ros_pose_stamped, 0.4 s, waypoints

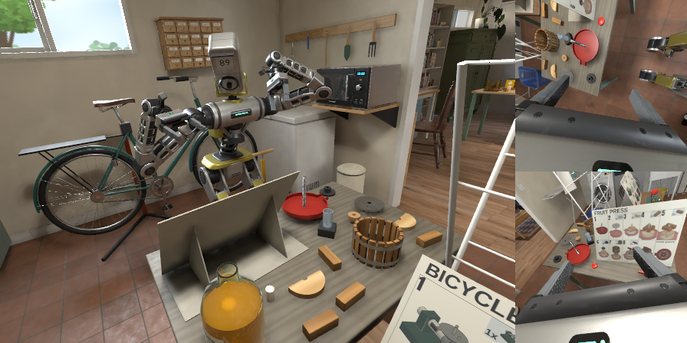R 304 -338 354, 85 34 -41, 35 -93 -3, 110. L 277 105 394, 40 -20 -89, -90 8 -43, 110. Base. Camera 1202 -661 570, -77 51 -39, 58 81 -6
right_pose: {position: {x: 0.3037, y: -0.3378, z: 0.3542}, orientation: {x: -0.827, y: -0.142, z: -0.532, w: 0.112}}
right_gripper: {position: 0.1100}
left_pose: {position: {x: 0.2774, y: 0.1051, z: 0.3941}, orientation: {x: -0.644, y: 0.729, z: -0.216, w: 0.086}}
left_gripper: {position: 0.1100}
base: {forward: 0.0000, left: 0.0000, turn_left: 0.000}

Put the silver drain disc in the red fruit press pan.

right_pose: {position: {x: 0.3058, y: -0.3366, z: 0.3542}, orientation: {x: -0.827, y: -0.142, z: -0.532, w: 0.111}}
left_pose: {position: {x: 0.2768, y: 0.1059, z: 0.3941}, orientation: {x: -0.644, y: 0.729, z: -0.217, w: 0.086}}
base: {forward: 0.0055, left: -0.0002, turn_left: -0.054}
